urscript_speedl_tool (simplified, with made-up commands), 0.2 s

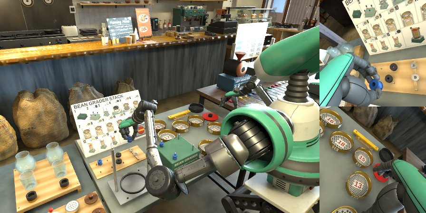R 417 572 1103, 0 100 0, -56 0 83, 96, tips 15 -12 123, 21 106 124, 4 106 125, -13 107 122, -28 104 102. L -136 603 847, -1 100 0, 90 1 -43, 14, tips 15 -32 124, 24 -60 126, 6 -63 125, -10 -42 56, -22 -42 51. Base. Camera 790, 1 45 89, 100 -1 0

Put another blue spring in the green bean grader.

right: speedl(in_tool([0.000, 0.000, 0.000, 0.00, 0.00, 0.00]), a=5)
right: rq_move(0)
right: set_thumb([0.000, 0.000, 0.000])
right: set_index([0.000, 0.000, 0.000])
right: set_middle([0.000, 0.000, 0.000])
right: set_ring([0.000, 0.000, 0.000])
right: set_little([0.000, 0.000, 0.000])
left: speedl(in_tool([0.158, 0.181, -0.018, -0.01, 0.01, 0.25]), a=5)
left: rq_move(254)
left: set_thumb([0.000, 0.000, 0.000])
left: set_index([0.000, 0.000, 0.000])
left: set_middle([0.000, 0.000, 0.000])
left: set_ring([0.000, 0.000, 0.000])
left: set_little([0.000, 0.000, 0.000])
set_base([0.000, 0.000, 0.00])
